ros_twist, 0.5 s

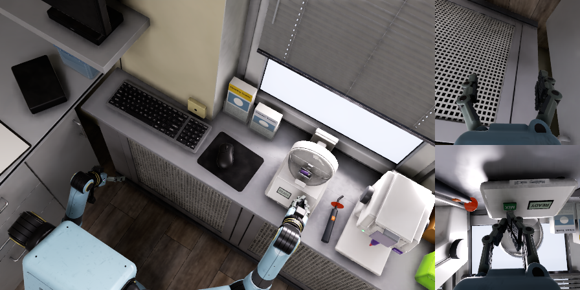R 698 -506 919, 84 2 -55, -2 100 0, 0. L 497 242 577, 57 0 -82, -22 97 -15, 104. Camera 89 -415 2329, 40 18 -90, 52 -85 7

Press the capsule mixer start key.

right_twist: {linear: {x: 0.019, y: 0.003, z: -0.018}, angular: {x: 0.00, y: 0.01, z: 0.02}}
right_gripper: {position: 0.000}
left_twist: {linear: {x: 0.000, y: 0.000, z: 0.000}, angular: {x: 0.00, y: 0.00, z: 0.00}}
left_gripper: {position: 0.104}
